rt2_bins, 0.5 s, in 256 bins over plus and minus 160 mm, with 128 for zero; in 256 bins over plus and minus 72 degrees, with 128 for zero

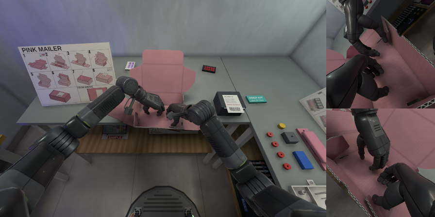R 455 -38 810, -4 24 -97, 95 30 3, 36, tips 16 21 124, 21 72 126, 4 72 126, -13 73 122, -27 75 109. L 504 50 800, 14 5 -99, 4 100 6, 36, tips 15 -21 124, 21 -72 125, 4 -72 125, -12 -73 122, -27 -75 109. Base. Head 0 50. Camera 86 1 1378, 61 0 -79, 0 -100 0

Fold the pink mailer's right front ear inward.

0 138 117 143 137 102 126 154 127 127 128 128 128 128 128 128 128 128 128 128 128 128 128 128 128 128 128 128 128 144 128 128 128 128 127 128 128 128 128 128 128 128 128 128 128 128 128 128 128 128
